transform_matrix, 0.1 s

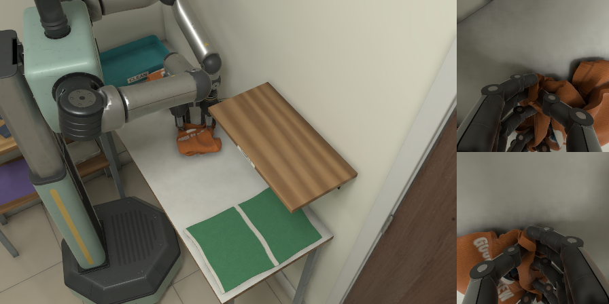R 382 129 793, 8 -2 -100, 28 96 0, 5, tips 0 -14 145, 23 0 145, 0 8 147, -23 -2 146. L 482 103 793, -6 2 -100, -27 -96 0, 4, tips 0 11 144, 23 -3 146, 0 -11 147, -23 2 144. Base. Camera 193 -1079 2130, 19 59 -78, 96 -29 1
right matrix: -0.957 0.277 0.082 0.382 0.277 0.961 -0.020 0.129 -0.085 0.003 -0.996 0.793; gripper: 0.005; thumb: 0.000 -0.014 0.145; index: 0.023 0.000 0.145; middle: 0.000 0.008 0.147; ring: -0.023 -0.002 0.146
left matrix: 0.963 -0.265 -0.057 0.482 -0.265 -0.964 0.016 0.103 -0.060 0.000 -0.998 0.793; gripper: 0.004; thumb: 0.000 0.011 0.144; index: 0.023 -0.003 0.146; middle: 0.000 -0.011 0.147; ring: -0.023 0.002 0.144
base: 0.000 0.000 0.000

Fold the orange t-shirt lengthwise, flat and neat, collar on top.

right matrix: -0.960 0.268 0.082 0.383 0.267 0.964 -0.021 0.132 -0.084 0.002 -0.996 0.811; gripper: 0.001; thumb: 0.000 -0.003 0.139; index: 0.023 -0.003 0.143; middle: 0.000 0.000 0.144; ring: -0.023 -0.006 0.143
left matrix: 0.966 -0.255 -0.052 0.483 -0.254 -0.967 0.017 0.107 -0.055 -0.003 -0.998 0.810; gripper: 0.000; thumb: 0.000 -0.001 0.139; index: 0.023 0.003 0.143; middle: 0.000 -0.001 0.144; ring: -0.023 0.003 0.143
base: 0.000 0.000 -0.001
